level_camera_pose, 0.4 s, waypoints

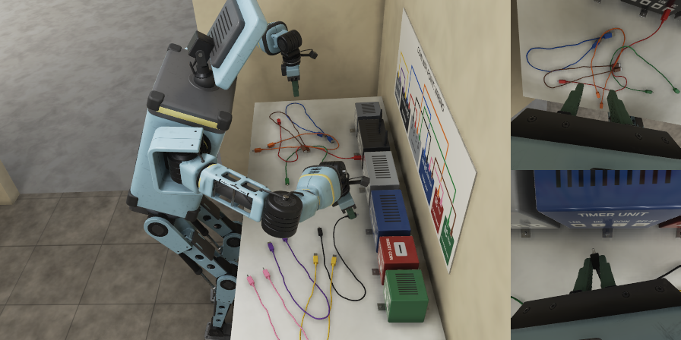R 209 1189 1133, 32 95 5, 17 0 -99, 14. L 66 1018 1659, 8 100 -1, -5 -1 -100, 45. Base. Camera 2042, -6 65 76, 100 9 0
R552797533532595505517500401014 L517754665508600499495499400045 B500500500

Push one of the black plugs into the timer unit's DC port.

R559803533532595497495499400000 L516755665
